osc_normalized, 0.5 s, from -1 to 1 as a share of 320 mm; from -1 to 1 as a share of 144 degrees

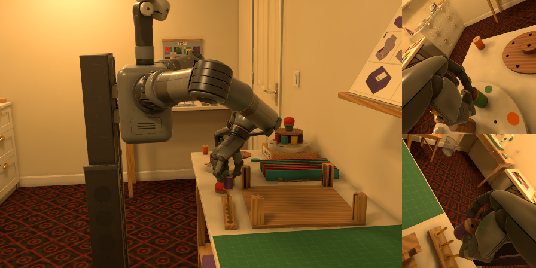R 281 -267 141, -1 1 -100, -89 -45 0, 13, tips 17 25 108, 26 65 109, 6 44 64, -13 42 57. L 380 353 66, -3 6 -100, 64 -76 -6, 0, tips 17 -37 106, 25 -53 108, 6 -45 63, -14 -43 56. Base. Camera 72 -1464 560, 11 97 -22, 99 -12 -2

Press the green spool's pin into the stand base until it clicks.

[0.001, -0.052, -0.058, 0.000, 0.001, 0.010, 1.00, 0.000, 0.000, 0.000, 0.000, 0.000, 0.000, 0.000, 0.000, 0.000, 0.000, 0.000, 0.000, 0.001, 0.003, 0.000, 0.000, 0.000, 0.000, 1.00, 0.000, 0.000, 0.000, 0.000, 0.000, 0.000, 0.000, 0.000, 0.000, 0.000, 0.000, 0.000, 0.000, 0.000, 0.000]
